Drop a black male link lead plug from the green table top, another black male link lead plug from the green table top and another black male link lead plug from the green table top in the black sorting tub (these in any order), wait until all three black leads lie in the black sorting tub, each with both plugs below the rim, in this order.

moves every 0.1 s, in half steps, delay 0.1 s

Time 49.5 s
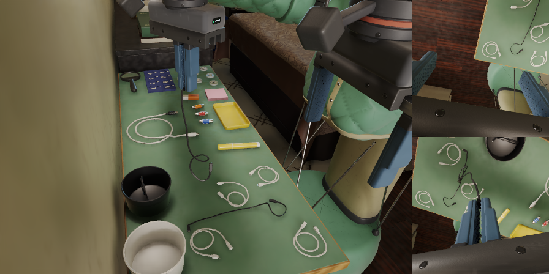C536 R489554363501600500422500563005e477524487 L541550319500600500473500596110e643549271

R433496517500502503500e498506506
R443496515e500502500
R457496511e501502496
R467496508
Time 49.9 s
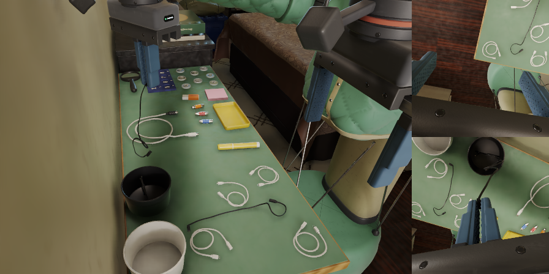C536 R477554365500600501423500564005e477524489 L541550319500600500473500596110e643550271

R478496507
R489498507
R496498505
hold
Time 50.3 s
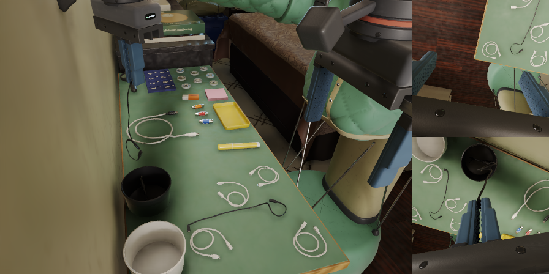C536 R471554367500600501423499564005e476524490 L541550319500600500473500596110e643550271

hold
hold
hold
hold
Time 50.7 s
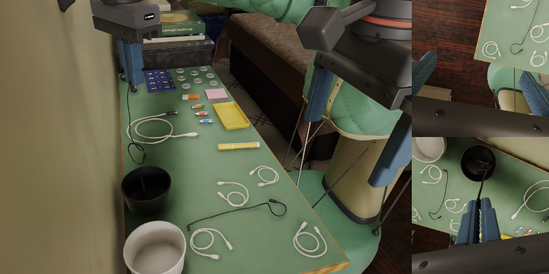C536 R471554367500600501423499564005e476524490 L541550319500600500473500596110e643550271

hold
hold
hold
hold
